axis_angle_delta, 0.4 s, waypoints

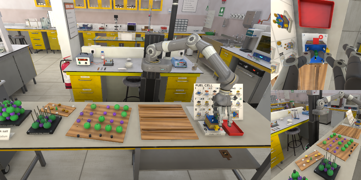R 635 450 122, 9 1 -100, 99 11 9, 10, tips 0 -17 175, 30 95 176, 0 16 178, -30 95 176. Base. Camera 1496 -76 775, -87 -5 -49, -8 100 3

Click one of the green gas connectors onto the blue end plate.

position: 0.1 -0.1 2.5; rotation: -0.13 0.99 0.03 3.2; gripper: 2.4; thumb: 0.0 -0.8 0.0; index: 0.0 2.0 -1.1; middle: 0.0 0.7 0.0; ring: 0.0 2.0 -1.1
base: 0.0 0.0 0.0
